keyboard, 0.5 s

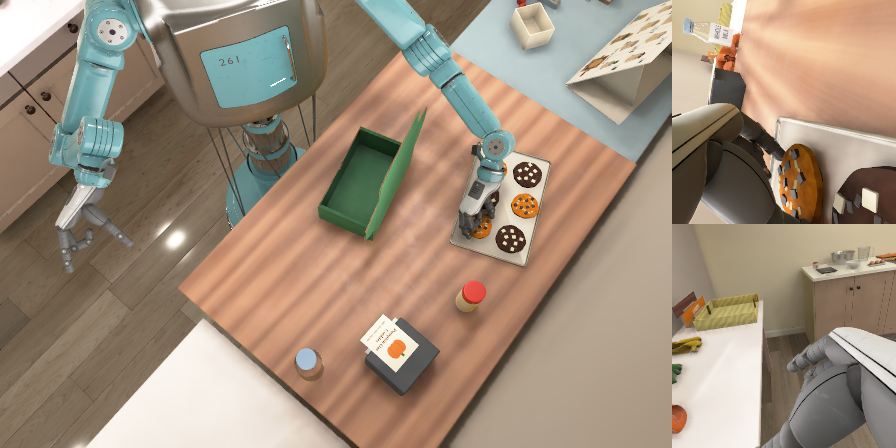R -475 995 330, 32 67 -67, -90 0 -44, 72, tips 15 -12 123, 15 105 124, 6 44 75. L 337 1336 515, 33 87 -38, 74 2 67, 46, tips 12 -4 124, 14 -87 126, 6 -43 74. Base. Camera 2250, -2 93 36, 100 2 0

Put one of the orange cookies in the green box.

R> x1 L> r33 x18 thumb -1 -8 0 index 1 8 0 middle 0 0 -3
